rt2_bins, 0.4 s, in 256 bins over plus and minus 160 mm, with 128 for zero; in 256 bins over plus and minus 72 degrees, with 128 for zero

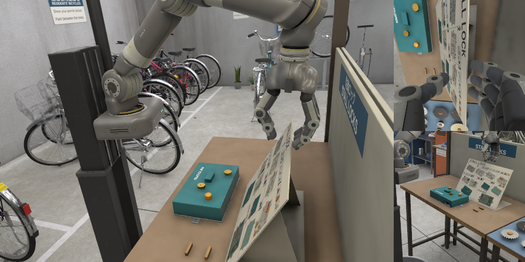R 596 -347 309, -9 2 -100, 96 -26 -9, 40, tips 0 -32 176, 30 30 178, 0 32 178, -30 30 179. Base. Camera 490 -1008 599, -15 91 -38, 99 12 -10

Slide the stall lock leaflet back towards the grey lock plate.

0 123 131 141 128 127 128 172 128 125 128 128 131 128 128 131 128 128 132 127 128 128 128
